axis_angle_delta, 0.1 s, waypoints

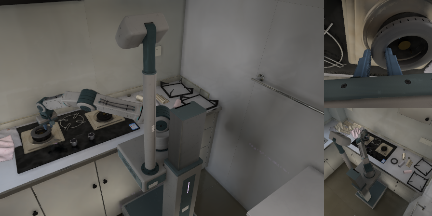R 628 499 56, 33 8 -94, -24 97 0, 25. Base. Camera -724 539 996, 68 -47 -56, -56 -83 2

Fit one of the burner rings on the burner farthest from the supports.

position: 0.1 0.3 -1.4; rotation: 0.04 0.96 -0.26 0.4; gripper: 0.0
base: 0.0 0.0 0.1
